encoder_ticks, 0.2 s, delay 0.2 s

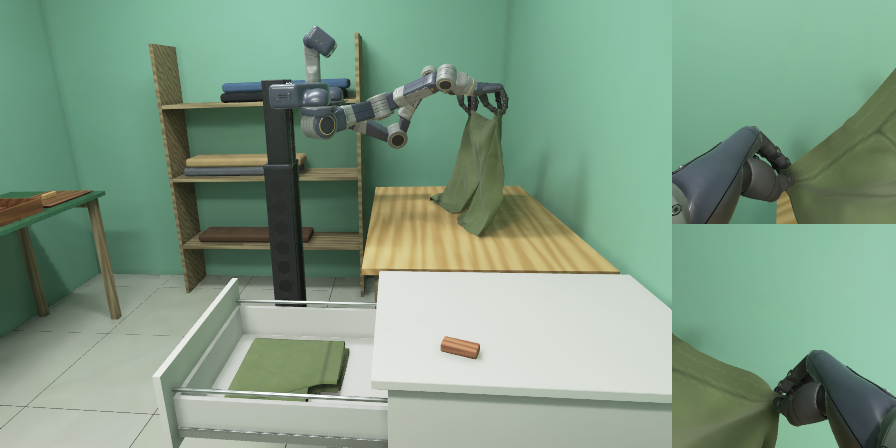R joints -42 99 72 72 -45 -60 -50, 717 -105 627, 50 11 -86, 84 19 51, 0, tips 15 38 124, 21 52 126, 2 47 125, -13 47 122, -27 49 110. L joints 13 74 -22 80 13 -92 17, 669 196 604, 35 3 -94, -94 -6 -35, 0, tips 15 -38 124, 21 -49 125, 6 -51 126, -13 -47 122, -28 -49 109. Torso joints 586. Base. Camera 350 -1801 747, -13 94 -30, 99 12 -4
1571,3177,2870,2868,1538,1360,1481,0,15,38,124,21,52,126,2,47,125,-13,47,122,-27,49,110,2196,2885,1800,2958,2197,998,2240,0,15,-38,124,21,-49,125,6,-51,126,-13,-47,122,-28,-49,109,586,0,0,2048

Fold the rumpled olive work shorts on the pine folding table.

1610,3196,2888,2789,1596,1403,1452,0,19,70,109,19,31,117,5,39,121,-13,48,122,-27,49,110,2198,2925,1805,2936,2181,1003,2247,0,19,-69,110,19,-32,117,5,-41,120,-13,-47,122,-28,-49,109,586,0,0,2048
